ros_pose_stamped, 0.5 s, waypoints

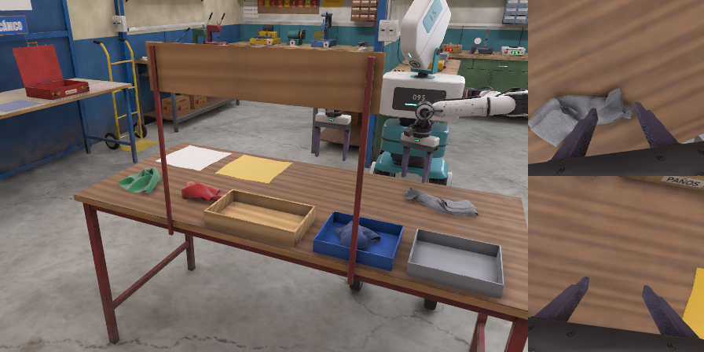R 434 -286 953, 0 0 -100, -4 -100 0, 102. L 390 35 898, 0 0 -100, -34 -94 0, 70. Base. Camera 1971 86 1523, -85 -36 -39, -39 92 0
right_pose: {position: {x: 0.4337, y: -0.2859, z: 0.9531}, orientation: {x: 1.000, y: -0.018, z: 0.000, w: 0.001}}
right_gripper: {position: 0.1017}
left_pose: {position: {x: 0.3899, y: 0.0354, z: 0.8977}, orientation: {x: 0.985, y: -0.173, z: 0.000, w: 0.001}}
left_gripper: {position: 0.0705}
base: {forward: 0.0000, left: 0.0000, turn_left: 0.000}

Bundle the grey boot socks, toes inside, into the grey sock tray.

right_pose: {position: {x: 0.4337, y: -0.2859, z: 0.9530}, orientation: {x: 1.000, y: -0.018, z: 0.000, w: 0.001}}
left_pose: {position: {x: 0.3783, y: 0.0313, z: 0.8785}, orientation: {x: 0.985, y: -0.172, z: 0.004, w: -0.015}}
left_gripper: {position: 0.0605}
base: {forward: 0.0001, left: 0.0000, turn_left: 0.000}
